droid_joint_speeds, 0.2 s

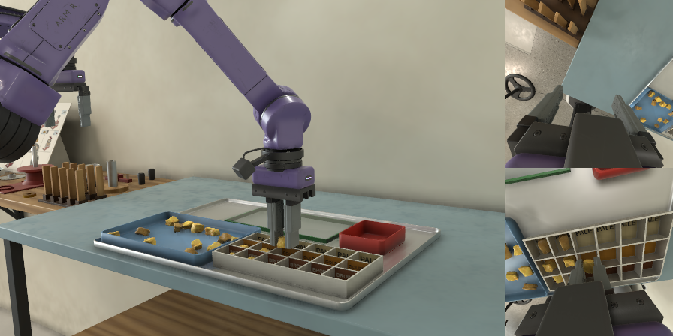R joints 153 23 -47 106 20 -47 -27, 337 -576 54, 0 0 -100, -30 -95 0, 20. L joints 136 -9 28 56 16 -97 57, 586 38 230, 0 0 -100, 0 -100 0, 94. Torso joints 683. Base. Camera -494 -815 327, 93 33 -17, 33 -94 -3

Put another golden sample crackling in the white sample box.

[-0.05, 0.04, 0.03, 0.00, -0.01, 0.07, -0.02, 0.81, 0.00, 0.00, 0.00, 0.00, 0.00, 0.00, 0.00, 0.00, 0.000, 0.000, 0.000, 0.00]
